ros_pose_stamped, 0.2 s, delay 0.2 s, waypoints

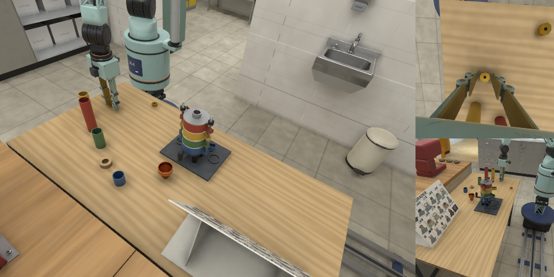R 536 253 28, 0 0 -100, 8 100 0, 47. Base. Camera 1126 1112 774, -64 -32 -70, -54 83 11
pose: {position: {x: 0.5358, y: 0.2534, z: 0.0285}, orientation: {x: -0.038, y: -0.999, z: 0.000, w: 0.000}}
gripper: {position: 0.0466}
base: {forward: 0.0000, left: 0.0000, turn_left: 0.000}

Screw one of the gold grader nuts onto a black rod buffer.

pose: {position: {x: 0.5357, y: 0.2533, z: 0.0287}, orientation: {x: -0.038, y: -0.999, z: 0.000, w: 0.000}}
gripper: {position: 0.0179}
base: {forward: -0.0004, left: -0.0007, turn_left: 0.000}
